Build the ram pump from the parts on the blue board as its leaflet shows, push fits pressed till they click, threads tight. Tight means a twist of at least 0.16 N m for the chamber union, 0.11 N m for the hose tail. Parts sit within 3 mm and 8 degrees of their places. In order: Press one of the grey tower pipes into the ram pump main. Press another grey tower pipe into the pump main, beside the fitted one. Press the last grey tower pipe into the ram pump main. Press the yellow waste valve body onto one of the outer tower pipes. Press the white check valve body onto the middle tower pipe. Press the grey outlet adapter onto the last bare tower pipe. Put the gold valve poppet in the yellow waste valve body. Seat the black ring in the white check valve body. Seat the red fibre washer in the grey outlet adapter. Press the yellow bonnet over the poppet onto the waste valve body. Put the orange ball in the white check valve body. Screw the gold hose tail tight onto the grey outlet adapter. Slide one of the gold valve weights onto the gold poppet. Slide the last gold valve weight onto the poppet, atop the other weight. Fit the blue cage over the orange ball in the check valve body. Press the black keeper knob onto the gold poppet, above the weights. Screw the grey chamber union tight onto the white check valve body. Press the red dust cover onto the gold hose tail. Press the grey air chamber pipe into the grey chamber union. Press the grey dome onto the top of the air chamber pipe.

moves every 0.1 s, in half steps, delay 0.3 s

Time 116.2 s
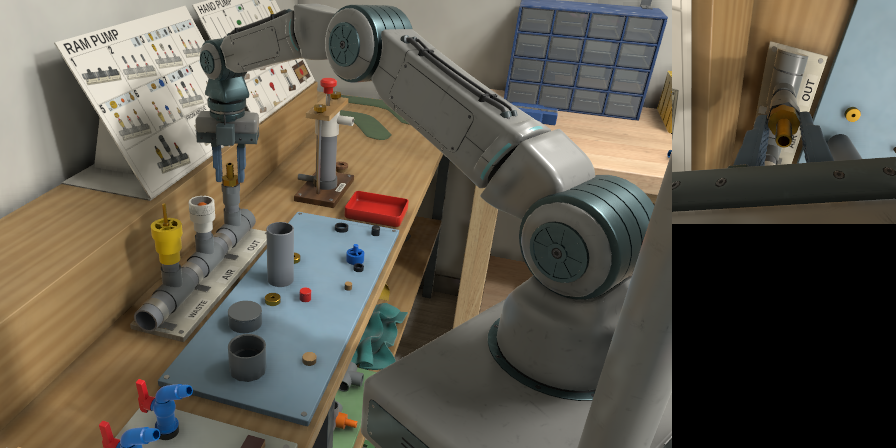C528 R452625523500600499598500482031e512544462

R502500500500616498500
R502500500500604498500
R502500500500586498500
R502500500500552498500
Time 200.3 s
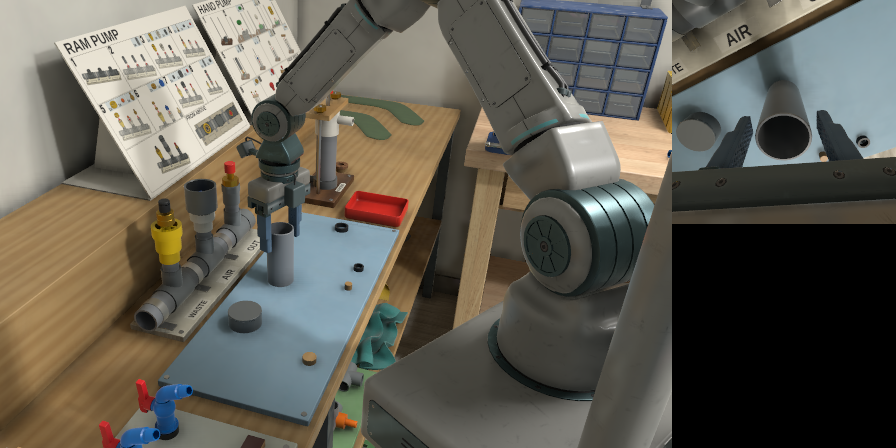C528 R479639489500600500561500580049e536519461

R500500500500500500490
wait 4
R500478500
R500454500
R498426500500498500500
R496408501500496500500
R491396502500494500500
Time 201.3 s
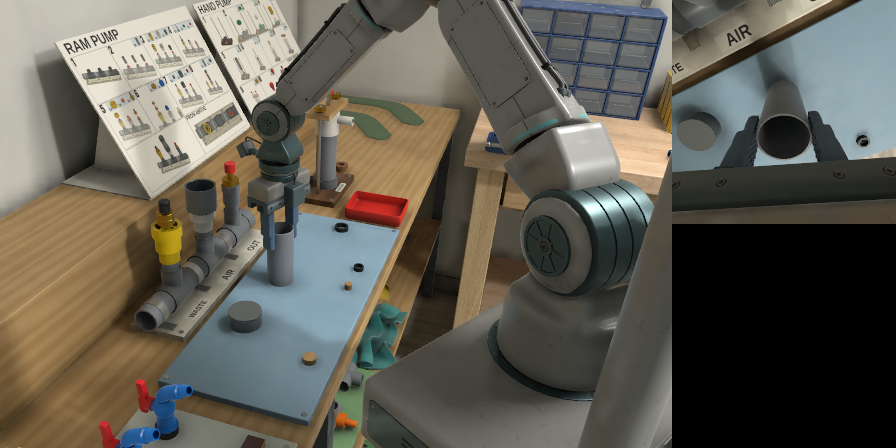C528 R478637489500600500561500580048e537517460

R485394501500494500500
R479396502500494500500e519474477
R468400506500494500500e509482483
R457406510500494500500
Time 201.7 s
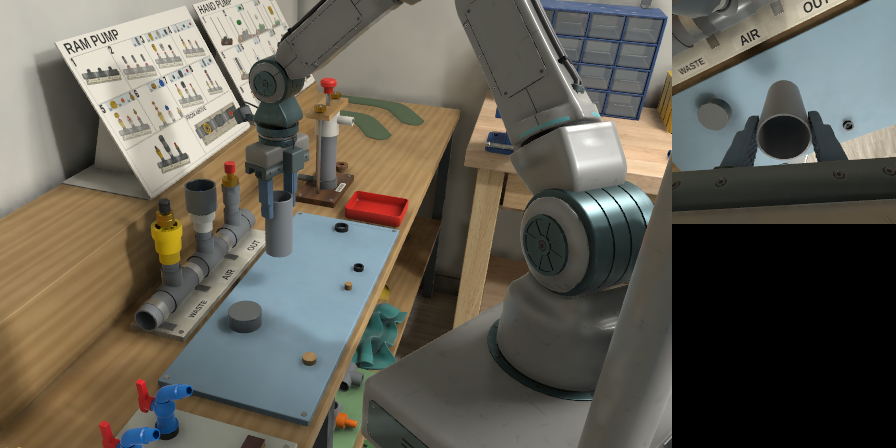C528 R477618489500600500558500581048e542508454

R441416511500492500500
R422436514
R409458517500494500500
R403476520500494500500
